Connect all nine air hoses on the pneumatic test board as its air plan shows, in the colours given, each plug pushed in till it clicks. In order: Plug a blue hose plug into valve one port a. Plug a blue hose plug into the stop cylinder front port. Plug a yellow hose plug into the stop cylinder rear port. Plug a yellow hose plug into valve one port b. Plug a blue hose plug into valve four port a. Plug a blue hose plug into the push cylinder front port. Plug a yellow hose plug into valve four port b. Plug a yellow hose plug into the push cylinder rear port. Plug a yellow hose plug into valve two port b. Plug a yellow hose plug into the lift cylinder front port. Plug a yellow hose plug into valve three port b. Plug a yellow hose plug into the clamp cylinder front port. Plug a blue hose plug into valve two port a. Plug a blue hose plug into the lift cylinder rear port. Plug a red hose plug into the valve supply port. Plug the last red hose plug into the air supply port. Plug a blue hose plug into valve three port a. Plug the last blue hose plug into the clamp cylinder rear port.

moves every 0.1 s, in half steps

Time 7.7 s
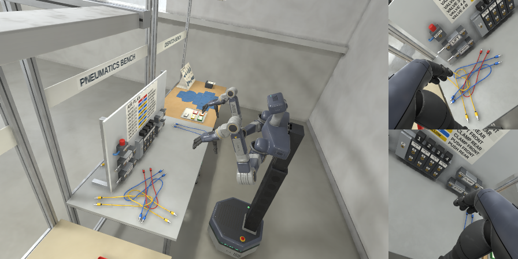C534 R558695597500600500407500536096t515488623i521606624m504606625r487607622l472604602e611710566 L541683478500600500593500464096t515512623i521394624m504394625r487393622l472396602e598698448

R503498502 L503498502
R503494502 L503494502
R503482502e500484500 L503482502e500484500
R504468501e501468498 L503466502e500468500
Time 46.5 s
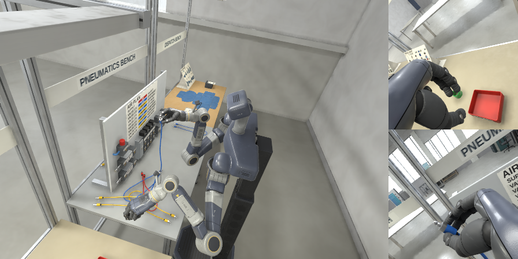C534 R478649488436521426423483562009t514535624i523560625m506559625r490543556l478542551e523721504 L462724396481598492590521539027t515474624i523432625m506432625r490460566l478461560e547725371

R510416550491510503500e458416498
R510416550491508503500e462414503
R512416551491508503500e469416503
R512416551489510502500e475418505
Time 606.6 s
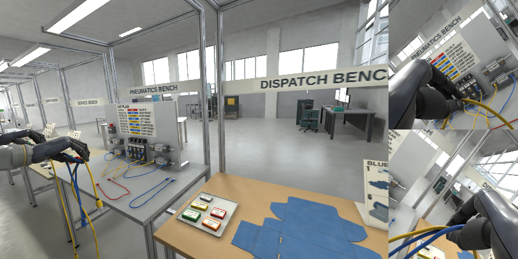C511 R400544383536575556540433563000t511542624i518554626m504557624r487550622l472551609e362597317 L315544437536574556460567438000t517460626i522445627m504445623r487451622l473449609e262596381

hold
hold
hold
hold
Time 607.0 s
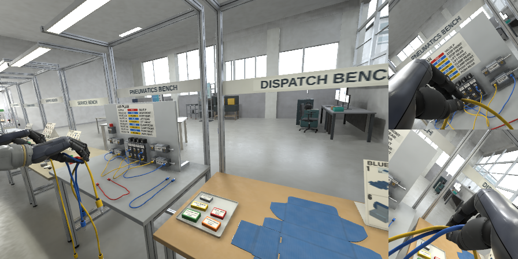C511 R400544383536575556540433563000t511542624i518554626m504557624r487550622l472551609e362597317 L315544437536574556460567438000t517460626i522445627m504445623r487451622l473449609e262596381

hold
hold
hold
hold
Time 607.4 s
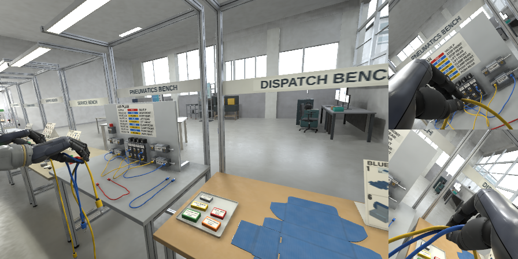C511 R400544383536575556540433563000t511542624i518554626m504557624r487550622l472551609e362597317 L315544437536574556460567438000t517460626i522445627m504445623r487451622l473449609e262596381

hold
hold
hold
hold
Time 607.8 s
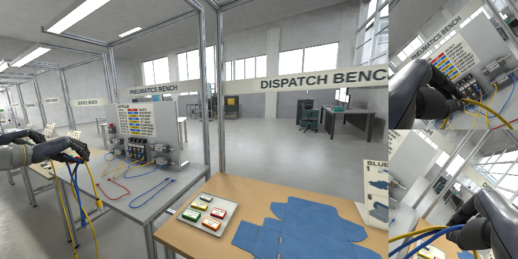C511 R400544383536575556540433563000t511542624i518554626m504557624r487550622l472551609e362597317 L315544437536574556460567438000t517460626i522445627m504445623r487451622l473449609e262596381

hold
hold
hold
hold
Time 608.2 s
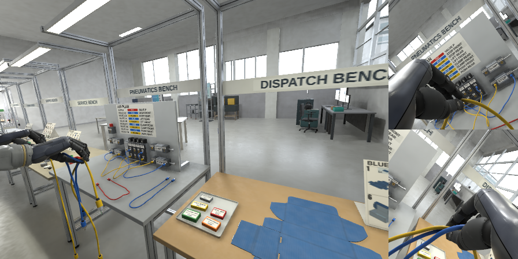C511 R400544383536575556540433563000t511542624i518554626m504557624r487550622l472551609e362597317 L315544437536574556460567438000t517460626i522445627m504445623r487451622l473449609e262596381

hold
hold
hold
hold
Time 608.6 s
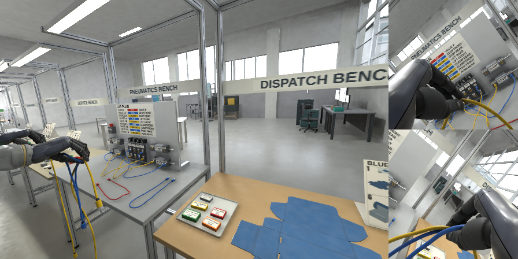C511 R400544383536575556540433563000t511542624i518554626m504557624r487550622l472551609e362597317 L315544437536574556460567438000t517460626i522445627m504445623r487451622l473449609e262596381

hold
hold
hold
R498496501 L498494501
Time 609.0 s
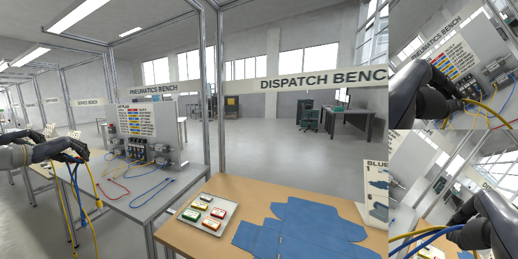C511 R400544383536575556540433563000t511542624i518554626m504557624r487550622l472551609e362597317 L315544437536574556460567438000t517460626i522445627m504445623r487451622l473449609e262596381

R488478522 L497472518
R476460541 L494448536
R471454554 L494436546
R471452554 L492434545
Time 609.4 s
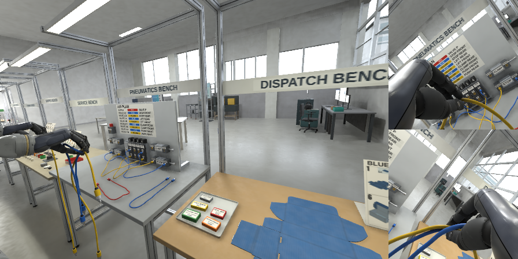C511 R396538391536575556540433563000t511542624i518554626m504557624r487550622l472551609e368592330 L315534444536574556460567438000t517460626i522445627m504445623r487451622l473449609e264588399

R472450550 L491434541
R472450548 L491432539
R472452548 L493432540
R472452548 L493432540
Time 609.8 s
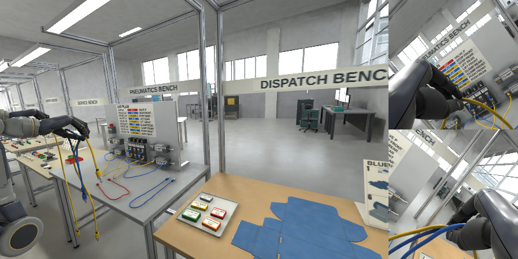C511 R390527403536575556540434563000t511542624i518554626m504557624r487550622l472551609e371582347 L313520454536574556460567438000t517460626i522445627m504445623r487451622l473449609e265574416

R474452551 L493434542
R473452553 L494434544
R472452550 L495434542
R472452548 L493434540
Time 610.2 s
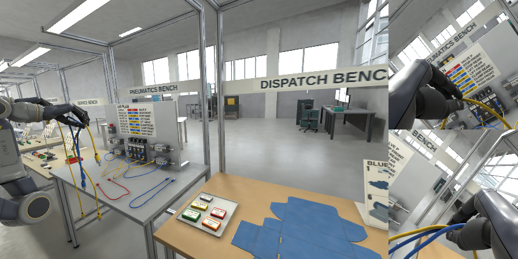C511 R385517415536575555540434563000t511542624i518554626m504557624r487550622l472551609e370571359 L312506464536575556459567437000t517460626i522445627m504445623r487451622l473449609e266560426

R474452549 L493434540
R474452549 L493434540
R474452549 L495434542
R474452549 L495434542e495440519
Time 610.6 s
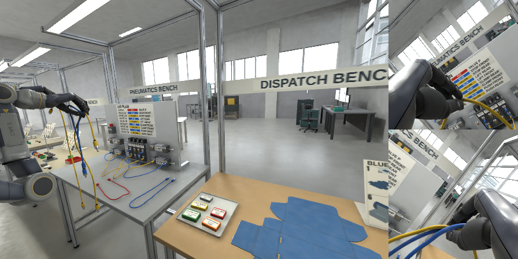C511 R379508425536575556540434563000t511542624i518554626m504557624r487550622l472551609e367559368 L311494473536575556459567437000t517460626i522445627m504445623r487451622l473449609e267546432

R474452549 L495434540
R476456543 L493434540
R485472523 L493432540
L495434540
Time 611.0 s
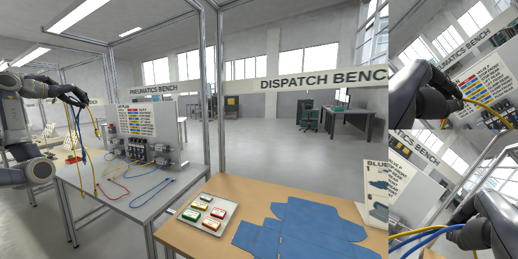C511 R374499437536575555540434563000t511542624i518554626m504557624r487550622l472551609e364550373 L309478484536575556459566437000t517460626i522445627m504445623r487451622l473449609e266532435

L498434539
L497440534
R501498496502500501500 L497462518
hold
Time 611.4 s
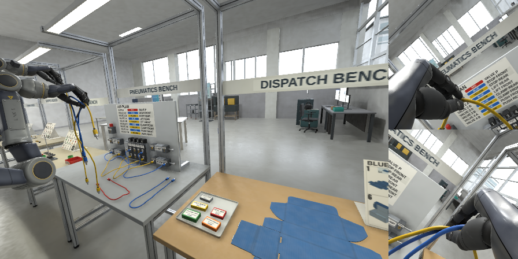C511 R374499436536575556540433563000t511542624i518554626m504557624r487550622l472551609e364550373 L309467492536575556459566437000t517460626i522445627m504445623r487451622l473449609e266520436

hold
hold
L501498496
hold
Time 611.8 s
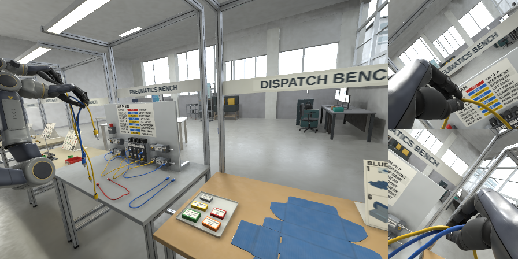C511 R374498437536574556540433563000t511542624i518554626m504557624r487550622l472551609e364551373 L308466492536574556460567438000t517460626i522445627m504446623r487451622l473449609e266520436

R502498492
R502498492
hold
hold
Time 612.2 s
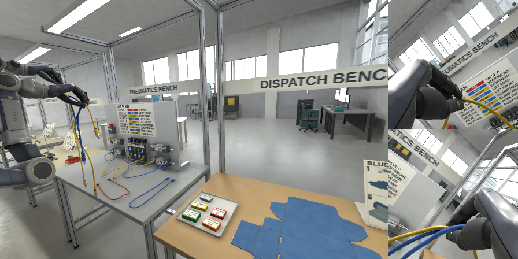C511 R374498436536574556540433563000t511542624i518554626m504557624r487550622l472551609e364551373 L309466492536574556460567438000t517460626i522445627m504446623r487451622l473449609e266520436

hold
hold
B501504500
B503512500
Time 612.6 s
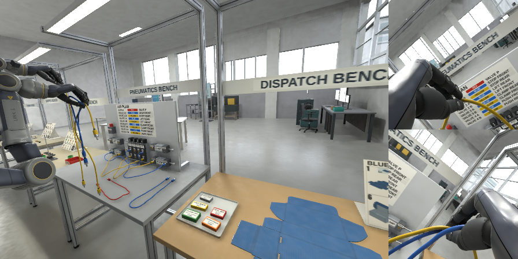C511 R374498436536574556540433562000t511542624i518554626m504557624r487550622l472551609e364551373 L308466492536574556460567438000t517460626i522445627m504446623r487451622l473449609e266520436

B505523500
R493500504 B507533500
B509541500
B510548501
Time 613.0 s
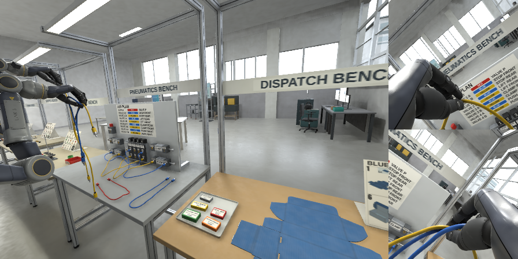C511 R365499446536574556540433562000t511542624i518554626m504557624r487550622l472551609e354551383 L299466502536574556460567438000t517460626i522445627m504446623r487451622l473449609e256520446

B511553501
B512556500
B512557500
B512557500
